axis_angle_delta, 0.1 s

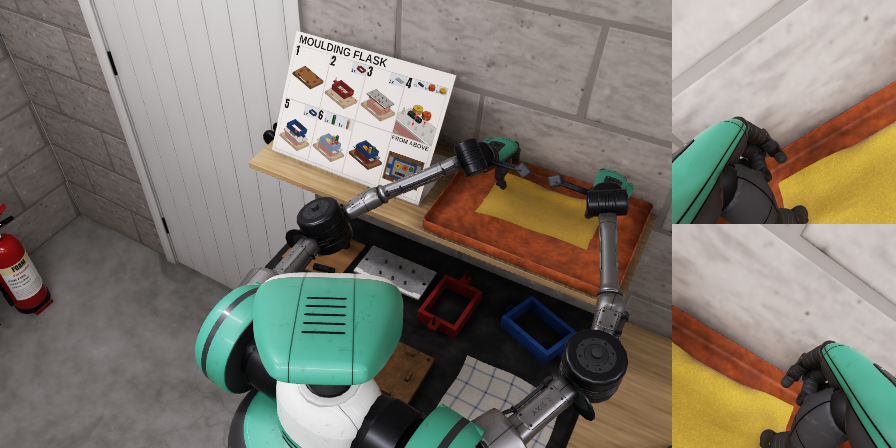R 759 -144 1212, 32 15 -93, 94 11 34, 32, tips 15 14 125, 15 79 126, 6 43 74, -10 41 64, -22 39 59. L 737 51 1212, 35 -8 -93, -94 -10 -34, 32, tips 15 -14 124, 15 -80 126, 6 -43 74, -10 -40 66, -21 -39 59. Base. Camera -370 -382 2186, 53 47 -70, 63 -78 -4

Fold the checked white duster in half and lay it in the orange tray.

right position: -2.6 -0.3 3.0; rotation: 0.72 -0.63 -0.29 0.1; gripper: 3.2; thumb: 0.0 -0.1 0.0; index: 0.0 -0.1 0.0; middle: 0.0 0.0 0.1; ring: 0.0 0.0 0.1; little: 0.0 0.0 0.0
left position: -2.5 -0.3 3.0; gripper: 3.2; thumb: 0.0 0.1 0.0; index: 0.0 0.0 0.0; middle: 0.0 0.0 0.0; ring: 0.0 0.0 0.1; little: 0.0 0.0 0.1
base: 0.0 0.0 0.0
